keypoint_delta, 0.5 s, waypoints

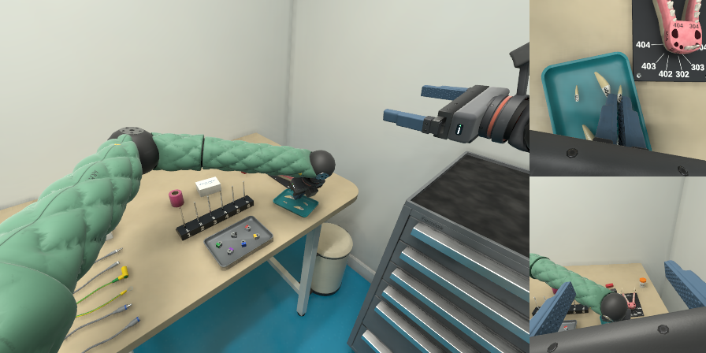R 278 130 453, -54 7 84, 81 -23 55, 110. L 121 541 696, -21 88 42, 90 0 44, 5. Camera 1365, 0 55 84, 100 0 0

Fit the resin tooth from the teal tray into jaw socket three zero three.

R500500500500500500500500500 L501500500509500504491500495
